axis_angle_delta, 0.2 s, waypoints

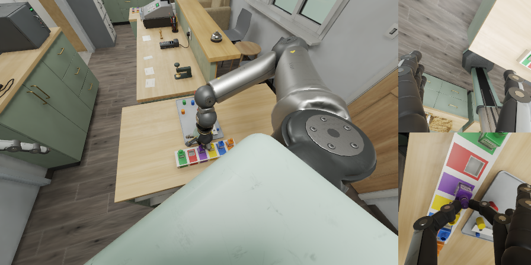R 352 -250 967, 6 2 -100, 99 11 6, 8, tips 0 -13 144, 23 86 142, 0 12 146, -23 78 145. L 491 269 1253, 0 0 -100, 0 -100 0, 126, tips 0 76 145, 23 -74 147, 0 -74 147, -23 -74 147. Base. Head -38 57. Camera 110 -43 1578, 43 -34 -84, -62 -79 0

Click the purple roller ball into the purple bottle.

right position: -0.1 -0.1 -1.6; gripper: 0.0; thumb: 0.0 3.0 -1.8; index: 0.0 0.1 0.0; middle: 0.0 -4.5 -3.4; ring: 0.0 0.0 0.0
left position: 0.0 0.0 0.0; rotation: -0.09 -1.00 0.01 0.1
base: 0.0 0.0 0.0
